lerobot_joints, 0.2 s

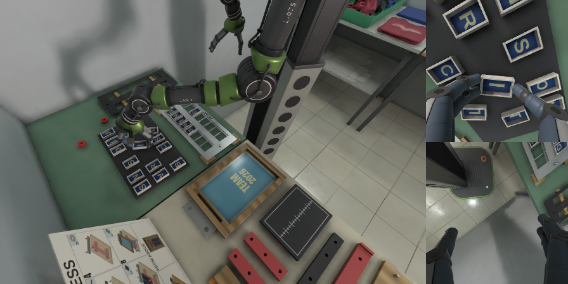R joints 2 -62 143 -1 -109 -2, 81 -221 1037, 22 0 -98, 98 0 22, 126, tips 0 -75 146, 12 74 147, -12 74 147. L joints -10 -1 83 -8 -43 -168, 514 151 890, 0 -1 -100, 100 -3 0, 49, tips 0 33 145, 12 -33 147, -12 -33 147. Torso joints 827. Base. Camera 336 647 1534, -14 -57 -81, -98 19 4
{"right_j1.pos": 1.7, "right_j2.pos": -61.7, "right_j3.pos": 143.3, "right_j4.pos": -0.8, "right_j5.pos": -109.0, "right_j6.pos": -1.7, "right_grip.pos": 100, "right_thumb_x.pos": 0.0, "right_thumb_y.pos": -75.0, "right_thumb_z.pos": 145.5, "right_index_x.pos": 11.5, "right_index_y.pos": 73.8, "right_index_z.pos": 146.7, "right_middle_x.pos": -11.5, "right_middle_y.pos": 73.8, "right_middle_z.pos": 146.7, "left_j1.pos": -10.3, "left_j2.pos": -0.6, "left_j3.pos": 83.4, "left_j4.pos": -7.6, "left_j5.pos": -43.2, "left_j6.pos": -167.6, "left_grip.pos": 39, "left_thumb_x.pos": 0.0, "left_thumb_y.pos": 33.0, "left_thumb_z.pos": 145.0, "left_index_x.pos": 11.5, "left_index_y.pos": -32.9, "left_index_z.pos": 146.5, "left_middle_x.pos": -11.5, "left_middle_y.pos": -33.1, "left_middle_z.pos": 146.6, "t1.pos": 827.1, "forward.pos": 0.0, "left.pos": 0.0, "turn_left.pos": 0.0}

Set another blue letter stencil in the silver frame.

{"right_j1.pos": 1.6, "right_j2.pos": -61.8, "right_j3.pos": 143.3, "right_j4.pos": -0.8, "right_j5.pos": -108.9, "right_j6.pos": -1.7, "right_grip.pos": 100, "right_thumb_x.pos": 0.0, "right_thumb_y.pos": -74.8, "right_thumb_z.pos": 145.6, "right_index_x.pos": 11.5, "right_index_y.pos": 73.6, "right_index_z.pos": 146.8, "right_middle_x.pos": -11.5, "right_middle_y.pos": 73.6, "right_middle_z.pos": 146.8, "left_j1.pos": -13.7, "left_j2.pos": -8.6, "left_j3.pos": 94.4, "left_j4.pos": -14.8, "left_j5.pos": -48.0, "left_j6.pos": -154.1, "left_grip.pos": 27, "left_thumb_x.pos": 0.0, "left_thumb_y.pos": 20.5, "left_thumb_z.pos": 142.7, "left_index_x.pos": 11.5, "left_index_y.pos": -21.1, "left_index_z.pos": 144.5, "left_middle_x.pos": -11.5, "left_middle_y.pos": -22.5, "left_middle_z.pos": 144.9, "t1.pos": 827.1, "forward.pos": 0.0, "left.pos": 0.1, "turn_left.pos": 0.0}
